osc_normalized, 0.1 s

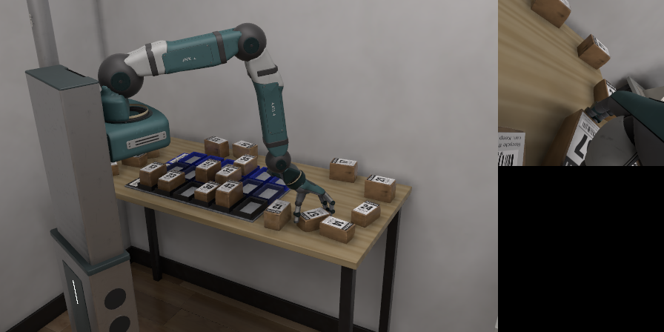R 532 -235 33, -4 -11 -99, 95 -32 -1, 96, tips 16 -8 123, 22 104 125, 3 101 125. Base. Camera -513 -1248 851, 57 72 -40, 78 -63 -3

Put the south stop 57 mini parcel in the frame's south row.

[-0.002, -0.001, 0.047, 0.008, 0.004, -0.003, -0.69, 0.000, 0.000, 0.000, 0.000, 0.000, 0.000, 0.000, 0.000, 0.000, 0.000, 0.000, 0.000]
